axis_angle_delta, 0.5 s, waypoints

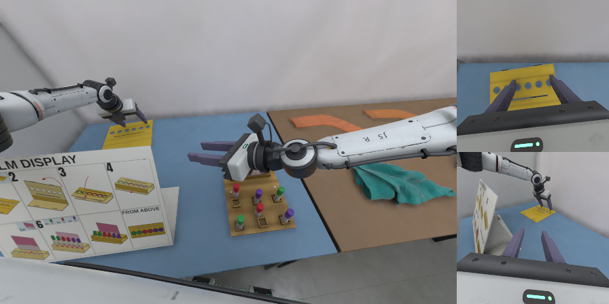R 424 133 179, 29 88 -37, 92 -36 -14, 47. L 684 552 42, 48 21 -85, 41 -91 1, 89. Base. Head 8 48. Camera 148 11 499, 66 9 -74, 14 -99 0

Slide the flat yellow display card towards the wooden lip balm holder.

right position: 0.0 0.0 0.0
left position: 0.2 0.1 -0.3; rotation: 0.59 -0.74 0.32 0.4
base: 0.0 0.0 0.0
head: -0.1 -0.1
